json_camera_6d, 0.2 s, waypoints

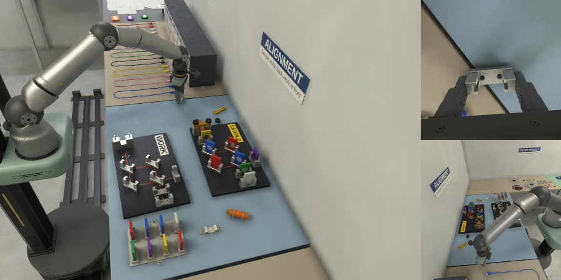R -151 -218 1475, -7 74 67, -23 64 -73, 57. Base. Camera 869, 7 -74 -67
{"arm": {"position": [-0.151, -0.218, 1.475], "rotation": [0.972, 0.202, -0.123, -0.226, 0.644, -0.730], "gripper": 0.057}, "base": [0.000, 0.000, 0.000]}

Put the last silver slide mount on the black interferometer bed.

{"arm": {"position": [-0.153, -0.222, 1.464], "rotation": [0.974, 0.196, -0.116, -0.218, 0.646, -0.731], "gripper": 0.047}, "base": [0.000, 0.000, 0.000]}
